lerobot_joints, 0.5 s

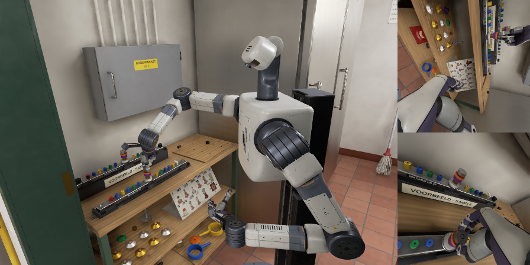R joints 95 39 -114 101 -115 97 -42, 550 -264 99, 0 0 -100, 28 -96 0, 22, tips 13 27 124, 25 65 126, 6 64 124, -10 40 61, -21 41 55. L joints -36 8 -15 123 77 -64 45, 215 -46 53, -29 -92 26, -64 38 66, 96, tips 15 12 123, 21 -106 124, 4 -106 125, -13 -107 122, -28 -104 102. Torso joints 688. Base. Camera 329 808 662, -4 -94 -34, -100 6 -4
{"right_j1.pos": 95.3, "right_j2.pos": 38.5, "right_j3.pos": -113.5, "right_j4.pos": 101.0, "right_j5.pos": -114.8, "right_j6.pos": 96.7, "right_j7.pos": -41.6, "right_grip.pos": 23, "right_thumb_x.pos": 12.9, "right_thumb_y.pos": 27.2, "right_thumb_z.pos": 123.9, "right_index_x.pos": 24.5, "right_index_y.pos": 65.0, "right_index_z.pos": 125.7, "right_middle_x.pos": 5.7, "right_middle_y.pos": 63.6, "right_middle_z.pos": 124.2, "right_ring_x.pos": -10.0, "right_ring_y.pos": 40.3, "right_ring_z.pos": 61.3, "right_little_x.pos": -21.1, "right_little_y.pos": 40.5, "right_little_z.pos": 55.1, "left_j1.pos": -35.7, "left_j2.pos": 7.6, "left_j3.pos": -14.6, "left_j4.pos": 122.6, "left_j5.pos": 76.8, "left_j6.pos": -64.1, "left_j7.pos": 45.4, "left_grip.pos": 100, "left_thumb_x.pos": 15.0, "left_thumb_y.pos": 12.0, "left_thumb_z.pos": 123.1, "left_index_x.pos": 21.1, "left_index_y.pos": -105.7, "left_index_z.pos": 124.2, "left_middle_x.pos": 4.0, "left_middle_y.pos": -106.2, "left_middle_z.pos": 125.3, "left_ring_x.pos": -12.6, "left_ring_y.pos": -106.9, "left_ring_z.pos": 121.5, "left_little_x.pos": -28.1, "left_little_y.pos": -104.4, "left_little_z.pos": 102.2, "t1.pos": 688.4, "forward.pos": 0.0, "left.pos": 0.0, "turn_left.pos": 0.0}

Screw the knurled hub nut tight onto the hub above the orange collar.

{"right_j1.pos": 94.1, "right_j2.pos": 27.4, "right_j3.pos": -115.3, "right_j4.pos": 71.5, "right_j5.pos": -79.4, "right_j6.pos": 106.2, "right_j7.pos": -1.3, "right_grip.pos": 8, "right_thumb_x.pos": 18.8, "right_thumb_y.pos": 44.2, "right_thumb_z.pos": 118.9, "right_index_x.pos": 22.6, "right_index_y.pos": 56.3, "right_index_z.pos": 123.3, "right_middle_x.pos": 5.5, "right_middle_y.pos": 59.2, "right_middle_z.pos": 122.5, "right_ring_x.pos": -10.0, "right_ring_y.pos": 40.8, "right_ring_z.pos": 58.0, "right_little_x.pos": -21.2, "right_little_y.pos": 40.6, "right_little_z.pos": 52.9, "left_j1.pos": -35.6, "left_j2.pos": 7.5, "left_j3.pos": -14.7, "left_j4.pos": 122.2, "left_j5.pos": 76.8, "left_j6.pos": -64.1, "left_j7.pos": 45.3, "left_grip.pos": 100, "left_thumb_x.pos": 15.0, "left_thumb_y.pos": 11.9, "left_thumb_z.pos": 123.1, "left_index_x.pos": 21.1, "left_index_y.pos": -105.6, "left_index_z.pos": 124.2, "left_middle_x.pos": 4.0, "left_middle_y.pos": -106.2, "left_middle_z.pos": 125.3, "left_ring_x.pos": -12.6, "left_ring_y.pos": -106.9, "left_ring_z.pos": 121.5, "left_little_x.pos": -28.2, "left_little_y.pos": -104.4, "left_little_z.pos": 102.2, "t1.pos": 690.0, "forward.pos": 0.0, "left.pos": 0.0, "turn_left.pos": 0.0}
